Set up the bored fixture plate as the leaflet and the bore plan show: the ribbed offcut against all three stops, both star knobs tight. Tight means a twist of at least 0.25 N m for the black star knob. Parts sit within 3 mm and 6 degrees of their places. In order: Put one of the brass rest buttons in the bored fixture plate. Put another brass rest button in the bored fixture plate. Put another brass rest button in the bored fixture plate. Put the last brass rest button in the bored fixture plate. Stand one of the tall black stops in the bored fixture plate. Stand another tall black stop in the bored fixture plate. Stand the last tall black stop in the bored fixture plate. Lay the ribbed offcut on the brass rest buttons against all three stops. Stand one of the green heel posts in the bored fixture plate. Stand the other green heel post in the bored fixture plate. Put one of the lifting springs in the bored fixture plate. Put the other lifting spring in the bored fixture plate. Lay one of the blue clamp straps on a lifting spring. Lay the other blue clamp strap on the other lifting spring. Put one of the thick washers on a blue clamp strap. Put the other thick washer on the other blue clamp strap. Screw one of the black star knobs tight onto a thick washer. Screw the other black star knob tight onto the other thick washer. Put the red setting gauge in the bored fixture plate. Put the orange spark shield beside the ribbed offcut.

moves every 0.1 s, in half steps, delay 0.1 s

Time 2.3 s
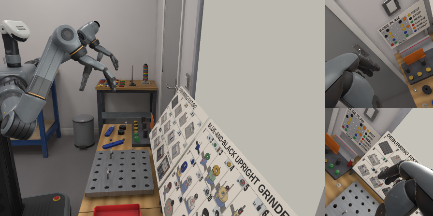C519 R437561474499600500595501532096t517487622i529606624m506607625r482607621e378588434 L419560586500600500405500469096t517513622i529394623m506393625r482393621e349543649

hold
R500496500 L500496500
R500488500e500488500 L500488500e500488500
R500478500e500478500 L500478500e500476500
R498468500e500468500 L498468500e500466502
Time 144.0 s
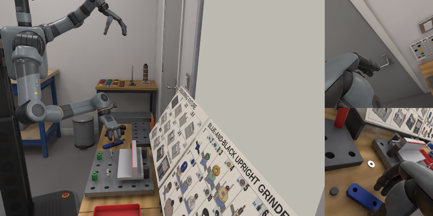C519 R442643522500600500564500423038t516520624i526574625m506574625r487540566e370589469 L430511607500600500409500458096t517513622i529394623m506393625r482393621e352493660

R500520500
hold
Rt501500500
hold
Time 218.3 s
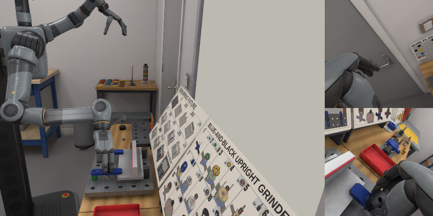C519 R454628440500600500526500403031t511523623i526569624m506571625r486542556e357588465 L430510607500600500409500458096t517513622i529394623m506393625r482393621e352493660

R502496501t501499500i500502500m500502500
R500496502t501499500i500503500m500503500
R500492502t502494500i501506500m500506500r500500502
R500476500t504491500i501508500m500508500r500499505
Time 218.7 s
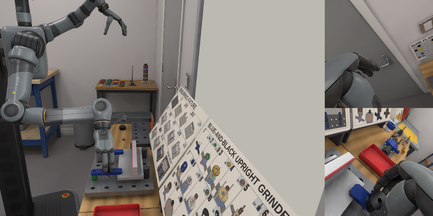C519 R455628440500600500525500403036t511520623i526572624m506574625r487541557e357588465 L430511607500600500409500458096t517513622i529394623m506393625r482393621e352493660

R499460504500498500500t504494500i500505500m500505500r500499505
R498462519500492500500t503498500m500501500r500499506
R497472538500484500500t502501500r500500505
R494486567500470502500
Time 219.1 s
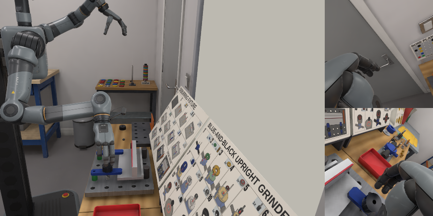C519 R455621443500600500529500404048t516514623i526578624m506579625r487540564e357588465 L430511607500600500409500458096t517513622i529394623m506393625r482393621e352493660

R489500591500458502500
R490510610500452500500
R488516618500448500500e468496496
R487518623500446502500e475492490
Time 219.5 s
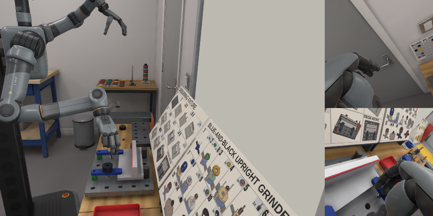C519 R453621464500600499557499418047t516515623i526578624m506579625r487540566e351588465 L430511607500600500409500458096t517513622i529394623m506393625r482393621e352493660

R489518622502444501500e484492492
R489518622502444501500e492494494
R489518622502444500500e502496493
R489516624502444500500e513498495 L500500500
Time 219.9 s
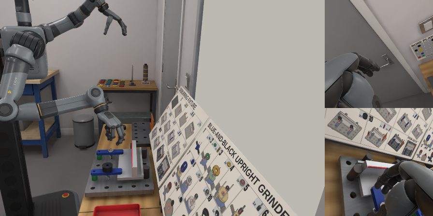C519 R450624490500600499585500448047t516515623i526578624m506579625r487540566e348587464 L430511607500600500409500458096t517513622i529394623m506393625r482393621e352493660

R489516624502446501500e522500497
R491514624502446501500
R491514624502444501500
R491514624502444500500
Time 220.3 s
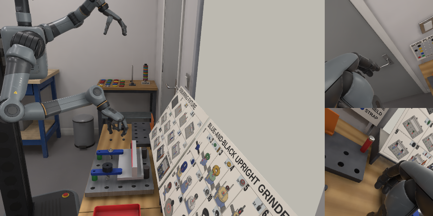C519 R448628520500600500600500491047t516515623i526578624m506579625r487540566e354588464 L430511607500600500409500458096t517513622i529394623m506393625r482393621e352493660

R491514624502444500500
R491514622500446502500
R491514622500446502500e567506523
R491514624502444500500
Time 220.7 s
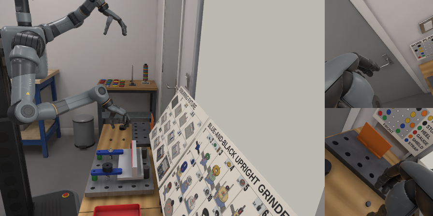C519 R446630544500600499596501527047t516515623i526578624m506579625r487540566e363589467 L430511607500600500409500458096t517513622i529394623m506393625r482393621e352493660

R492514619502446500500
R493516607502452501500
R495518590502460501500
R497522563502472500500
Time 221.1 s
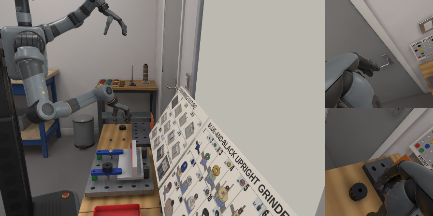C519 R444634568500600499579501561047t516515623i526578624m506579625r487540566e377590474 L430511607500600500409500458096t517513622i529394623m506393625r482393621e352493660

R498524535502482500500
R499516515
R501504504
R502500500500500500500
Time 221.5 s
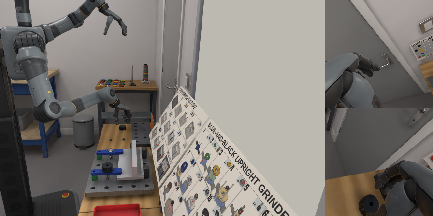C519 R444637575500600500572500570047t516515623i526578624m506579625r487540566e382590479 L430511607500600500409500458096t517513622i529394623m506393625r482393621e352493660

hold
R500504500
R500520500
R500536500500498502500
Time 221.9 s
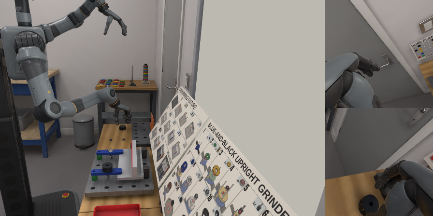C519 R444638575500600500571500570047t516515623i526578624m506579625r487540566e382590479 L430511607500600500409500458096t517513622i529394623m506393625r482393621e352493660

R500540500
R500534500
R500520500
hold
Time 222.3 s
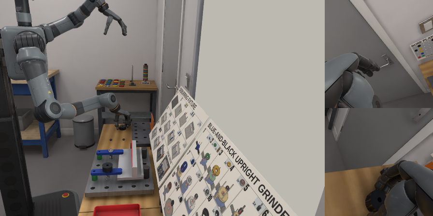C519 R444646575499600500571501571047t516515623i526578624m506579625r487540566e381591480 L430511607500600500409500458096t517513622i529394623m506393625r482393621e352493660

hold
Rm500499500
Rt500506500i499494500m500495500
Rt500510500i499490500
Rt500505500i500496500m500495500
Rt500504500i500496500m500495500
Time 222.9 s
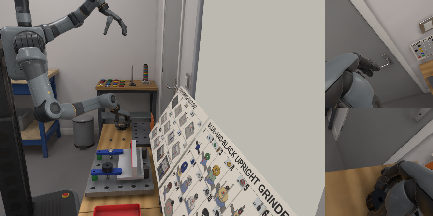C519 R444646575499600500571500571038t516519624i526573624m506575625r487540566e381591480 L430511607500600500409500458096t517513622i529394623m506393625r482393621e352493660

Rt501500500i500499500m500499500
Rt501504499i500497500m500499499r500500499
Rt501509498i500496499m500497498r500500497
Rt501511498i500495499m500496499
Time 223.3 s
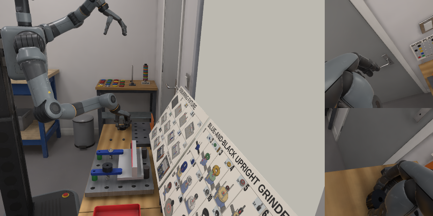C519 R444646575499600500571500571034t517521624i526571625m506572625r487540566e381591480 L430511607500600500409500458096t517513622i529394623m506393625r482393621e352493660

R501488494t500507499i500496499m500497499r500500497
R501472485500502500500t500508499i500495499m500496499r500500497
R501464461500504500500
R503466427500506500500r500500497
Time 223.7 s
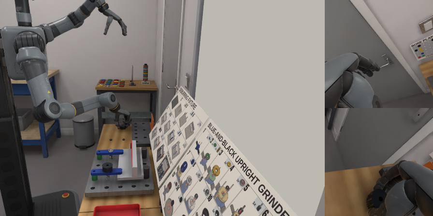C519 R444643574499600500571500570032t517523623i526570624m506572624r487541562e381591479 L430511607500600500409500458096t517513622i529394623m506393625r482393621e352493660

R504470398500508500500
R506472381500508500500t501510498i500495499m500495499r500501497
R506472375500508500500t501511498i500494499
R506472375498510500500t501512498r500501498e464438412
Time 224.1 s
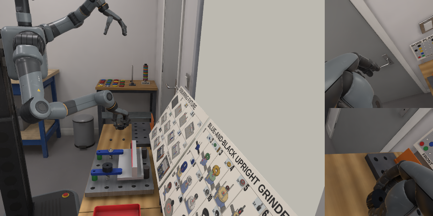C519 R445637554500600500575500566031t516523623i526570624m506572624r487541559e375584463 L430511607500600499409500458096t517513622i529394623m506393625r482393621e352493660

R504472375498510500500i499493499m500494499r500501498e463430418
R505472377500510500500
R507474377500510500500
R506474375498510500500
